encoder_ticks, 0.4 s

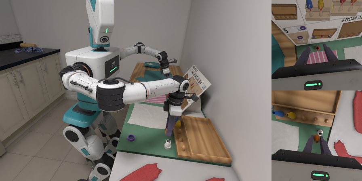R joints 100 34 -100 85 -81 87 -138, 516 -181 93, -2 0 -100, 14 -99 0, 28. L joints 103 70 -102 114 -104 76 -126, 500 345 107, 37 6 -93, 14 -99 0, 60. Torso joints 302. Base. Camera 475 -746 577, -21 87 -45, 96 26 5
3182,2435,911,3019,1129,3038,481,28,3224,2841,889,3348,870,2907,618,60,302,0,0,2048

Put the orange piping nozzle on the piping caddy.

3151,2294,922,2769,1122,3041,377,18,3225,2842,889,3348,870,2907,618,60,302,0,0,2048
